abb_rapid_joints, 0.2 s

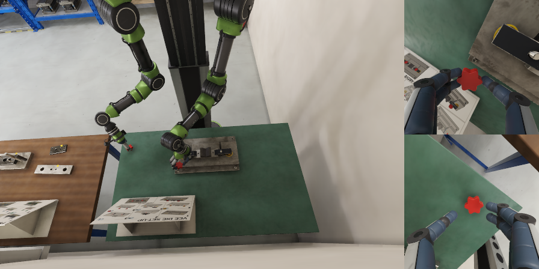R joints 51 -11 100 40 -90 89, 331 -416 932, 0 1 -100, -77 -64 -1, 52, tips 0 -35 145, 12 34 146, -12 34 146. L joints -38 16 77 -15 -108 -30, 492 -80 970, 23 -27 -93, -34 88 -34, 34, tips 0 26 145, 12 -25 146, -12 -26 146. Torso joints 830. Base. Camera 868 90 1997, -48 -3 -88, 4 100 -6
T_ROB_R: MoveAbsJ [51.0,-10.7,100.3,40.3,-90.4,89.1], vmax, fine, tool0;
T_ROB_R: g_MoveTo 51.6;
T_ROB_R: Set_thumb [0.0,-34.8,144.8];
T_ROB_R: Set_index [11.5,33.7,146.1];
T_ROB_R: Set_middle [-11.5,34.1,146.5];
T_ROB_L: MoveAbsJ [-38.2,16.5,76.6,-15.4,-107.5,-30.0], vmax, fine, tool0;
T_ROB_L: g_MoveTo 34.1;
T_ROB_L: Set_thumb [0.0,25.6,144.8];
T_ROB_L: Set_index [11.5,-25.4,146.2];
T_ROB_L: Set_middle [-11.5,-25.8,146.4];
Set_torso [829.7];
Set_base [0.0,0.0,0.0];

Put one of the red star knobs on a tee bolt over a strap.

T_ROB_R: g_MoveTo 51.9;
T_ROB_R: Set_thumb [0.0,-34.2,144.8];
T_ROB_R: Set_index [11.5,33.3,146.1];
T_ROB_R: Set_middle [-11.5,34.2,146.4];
T_ROB_L: MoveAbsJ [-35.5,15.9,77.1,-9.9,-108.5,-19.5], vmax, fine, tool0;
T_ROB_L: g_MoveTo 19.3;
T_ROB_L: Set_thumb [0.0,13.1,141.2];
T_ROB_L: Set_index [11.5,-15.2,143.5];
T_ROB_L: Set_middle [-11.5,-14.6,143.6];
